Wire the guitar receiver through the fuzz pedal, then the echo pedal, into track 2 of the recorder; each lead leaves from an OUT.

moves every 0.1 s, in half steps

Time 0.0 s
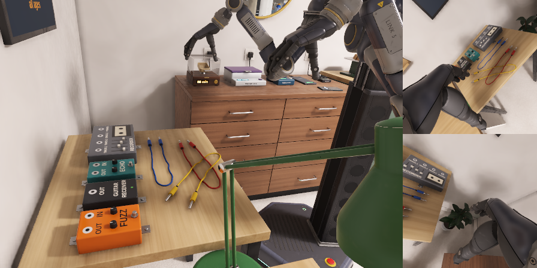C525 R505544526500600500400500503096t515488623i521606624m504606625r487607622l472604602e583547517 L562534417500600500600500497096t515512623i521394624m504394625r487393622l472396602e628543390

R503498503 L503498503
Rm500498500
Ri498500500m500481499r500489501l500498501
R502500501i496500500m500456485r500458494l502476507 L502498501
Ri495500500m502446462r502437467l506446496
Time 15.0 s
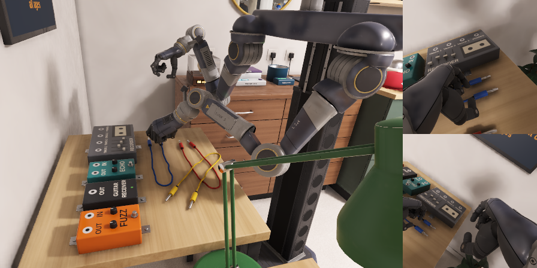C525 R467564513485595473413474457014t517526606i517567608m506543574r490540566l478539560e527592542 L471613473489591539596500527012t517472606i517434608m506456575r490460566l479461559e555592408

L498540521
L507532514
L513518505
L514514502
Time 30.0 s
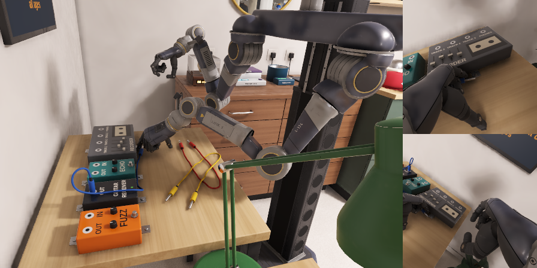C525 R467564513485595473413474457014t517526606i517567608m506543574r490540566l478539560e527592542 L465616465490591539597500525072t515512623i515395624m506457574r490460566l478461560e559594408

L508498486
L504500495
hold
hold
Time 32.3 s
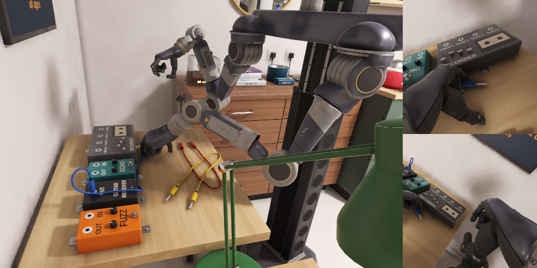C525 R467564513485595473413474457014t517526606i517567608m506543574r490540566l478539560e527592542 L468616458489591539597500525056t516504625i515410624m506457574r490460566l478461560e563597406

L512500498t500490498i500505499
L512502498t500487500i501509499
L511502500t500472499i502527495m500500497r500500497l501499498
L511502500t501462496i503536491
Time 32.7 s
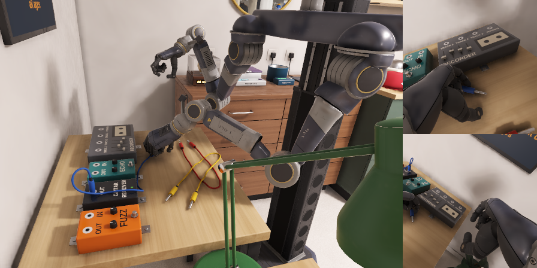C525 R467564513485595473413474457014t517526606i517567608m506543574r490540566l478539560e527592542 L470616458490591539597500525025t517483624i516431621m506457572r490460564l479461558e564597406

L511502500t498509499i499488500m500500501r500500501l500500501
L511502500t498522497r500500502
L513502501t500529496
L513502501t497517495
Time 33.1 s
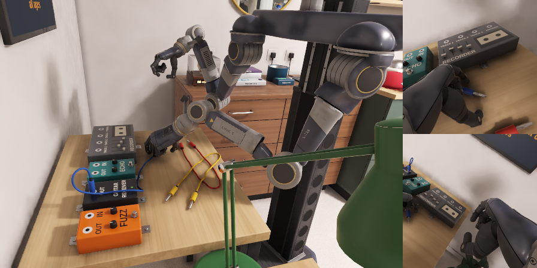C525 R467564513485595473413474457014t517526606i517567608m506543574r490540566l478539560e527592542 L472616458490591539597500525045t517495621i515413622m506457574r490460566l478461560e566598406

L511500500t499509496
L509498499t499497501
L504498500t499492503
Lt499492503
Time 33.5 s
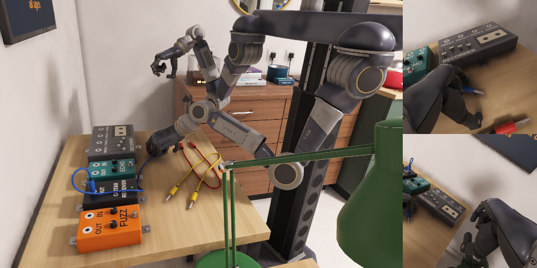C525 R467564513485595473413474457014t517526606i517567608m506543574r490540566l478539560e527592542 L473616458489591539597500525049t515498621i515412622m506457574r490460566l478461560e567599406

Lt503496501
L501502498500502500500t500495498i500504495
L497506497500510500500t500495494i500505493
L492508494500520500500t498494491i500504492
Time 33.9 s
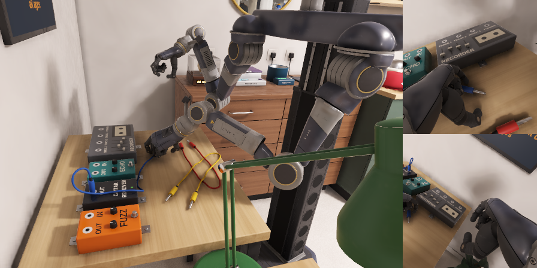C525 R467564513485595473413474457014t517526606i517567608m506543574r490540566l478539560e527592542 L473617458492591540598500520040t516492617i515417616m506457574r490460566l478461560e567599405

L490510494500526500500t499495491i500504492
L492508492501526503500t500495492i501504492
L494506493501526503500t501494494i501505495
L492506494500526500500i501505498
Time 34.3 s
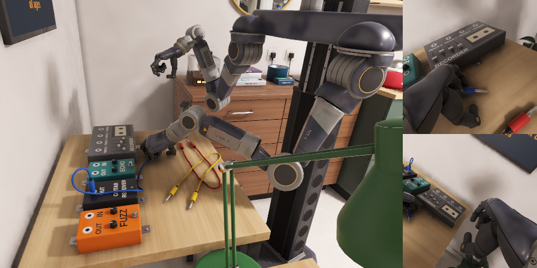C525 R467564513485595473413474457014t517526606i517567608m506543574r490540566l478539560e527592542 L471619457499591541600500502031t516485608i516422608m506457574r490460566l478461560e565597403

L492506492500524500500t501495498i501505500
L493506491500524500500t501495499i501505500e482486482
L493504491500526500500t500495500i500505500
L495504491500524500500t500497500i500505500
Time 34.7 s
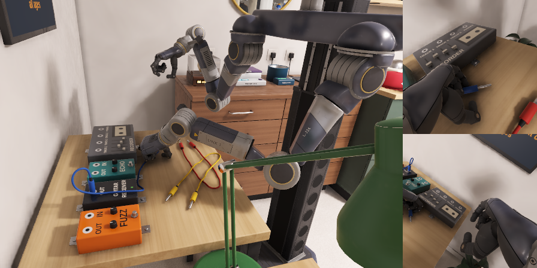C525 R467564513485595473413474457014t517526606i517567608m506543574r490540566l478539560e527592542 L469620455508591540598500480021t517479606i517429607m506457574r490460566l478461560e560594399

L498504495500514500500i500505500
L501506498t499498500i500505500
L503506499t499496500i500504500
L503508499i500504501
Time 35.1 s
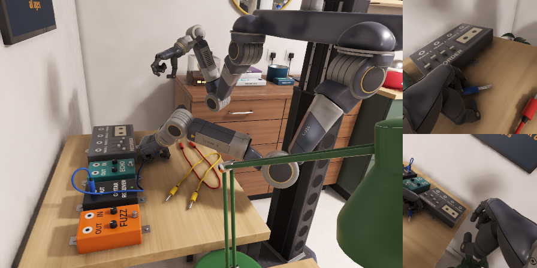C525 R467564513485595473413474457014t517526606i517567608m506543574r490540566l478539560e527592542 L468620454509591539597500476016t518476606i517435607m506457574r490460566l478461560e559593398

Lt499495501i500504501
Li501505501
Lt500496500i501505500
Lt500496500i501505500
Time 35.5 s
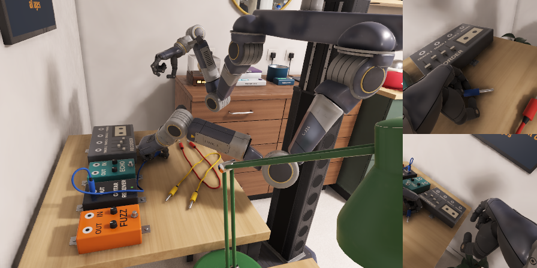C525 R467564513485595473413474457014t517526606i517567608m506543574r490540566l478539560e527592542 L468620454509591539597501476009t518472606i519440608m506457574r490460566l478461560e559593398

L504508500t499496500i500505500
Lt499496500i500505500
Lt499496500i499500500
Lt500497499i501503498l500500499
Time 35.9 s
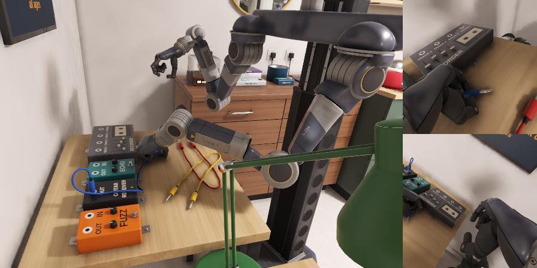C525 R467564513485595473413474457014t517526606i517567608m506543574r490540566l478539560e527592542 L468620454509591539597501476004t518468606i518442608m506457574r490460566l478461560e559593398

Lt500490496i502510495m500500497r500500498l501500498
L503488499500500500500t501485492i503516491r500500497l501500497
L502458496499500502500t501484492i503516491m500500497r500500497
L496424483487500510500t501486493i503514493m500500497r500500497l501500497
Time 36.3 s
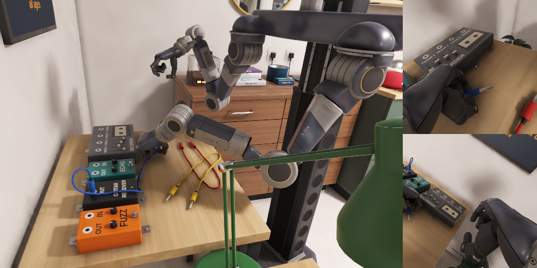C525 R467564513485595473413474457014t517526606i517567608m506543574r490540566l478539560e527592542 L468615453508592538597501476002t519467606i519444607m507457571r490460563l479461557e558592398

L495404465472500516500t500491495i501510495m500500497r500500497
L491402444461502525500t500490494m500500497r500500497l500500498
L488410426454502528500t500488493i502512493m500500497r500500497l500500498
L483424411452502527500t500486492i503514491m500500497l500500498
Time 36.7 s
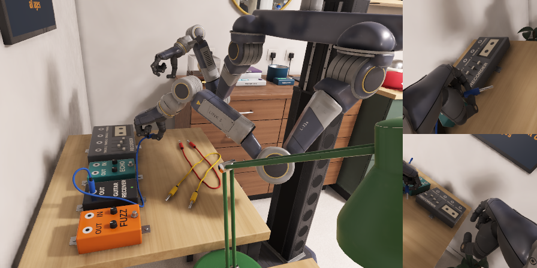C525 R467564513485595473413474457014t517526606i517567608m506543574r490540566l478539560e527592542 L464595439489599507595512473002t519467607i521444608m507457567r490460559l479461554e553587393

L478436402454502528500t501485491i503516490m500500497r500499498l500499498
L476448397454502526500t501486492i500514491m500500497r500499498e499480456
L477456395457500525500t501491495i501510495m500499498l500499498e506484455
L475464390457500525500t500494496i501508496m500499498r499499498
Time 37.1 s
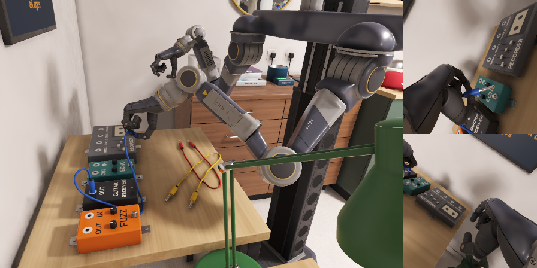C525 R467564513485595473413474457014t517526606i517567608m506543574r490540566l478539560e527592542 L458584414470592474592521466002t519467607i519444608m507456563r491459557l479459551e552583384

L473472387457502525500m500499499l500499499
L473482387456502527500r499498499
L472490386456502527500t500492496i502509495l500499500
L471498388454502528500t500491495i502511494
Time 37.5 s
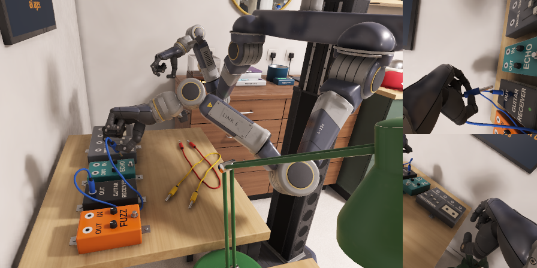C525 R467564513485595473413474457014t517526606i517567608m506543574r490540566l478539560e527592542 L451579391455574450587525458002t519467607i519444608m507455562r490458556l478458551e559584376

L470506390451502529500t500493496i501509495
L474514402454502528500t500491495i501511494
L477522419461500525500t500489494i502512493
L483528443473502517500t500487493i503514492
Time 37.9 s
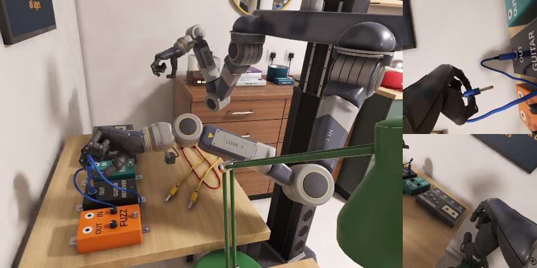C525 R467564513485595473413474457014t517526606i517567608m506543574r490540566l478539560e527592542 L443582367442540429581526448002t519467607i522444608m507455562r490457556l478458551e567588374

L489530465488502508500t501486492i502515490
L495522481497500503500i500515491
L499508493t500490495i501511495r500499499
Lt500492496i502509496
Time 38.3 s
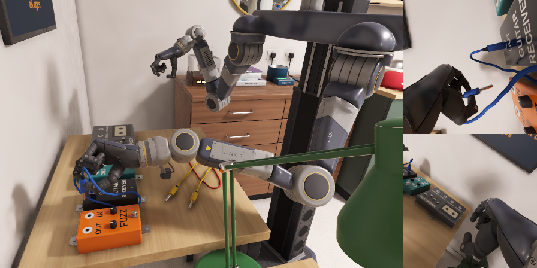C525 R467564513485595473413474457014t517526606i517567608m506543574r490540566l478539560e527592542 L442586363441536428580526447002t519467607i518444609m507455562r490457555l478458551e568589375

hold
hold
L503498499
L503500499498500499500
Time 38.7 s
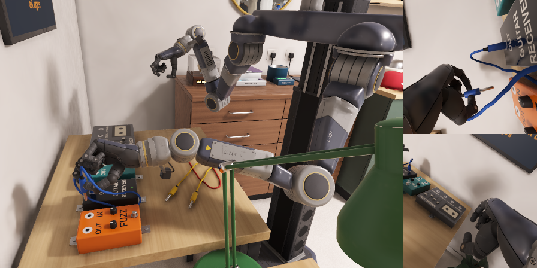C525 R467564513485595473413474457014t517526606i517567608m506543574r490540566l478539560e527592542 L442586363440536428580526447002t519467607i521444609m507455562r490457555l478458551e568589375

L504508500495500496500
L504516500492500494500
L505518498490498494500
L506518500489498491500
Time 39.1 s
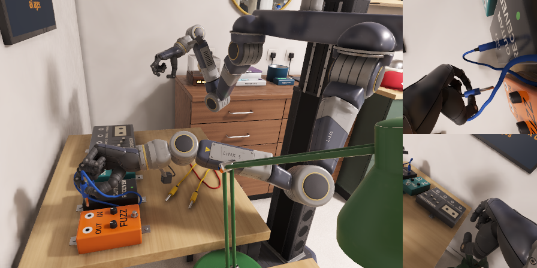C525 R467564513485595473413474457014t517526606i517567608m506543574r490540566l478539560e527592542 L442589363443534425582519446002t519467607i521444609m507455562r490457555l478458551e568589376

L506520500489500491500e499494493
L504518500490500492500
L503516497
L503514499
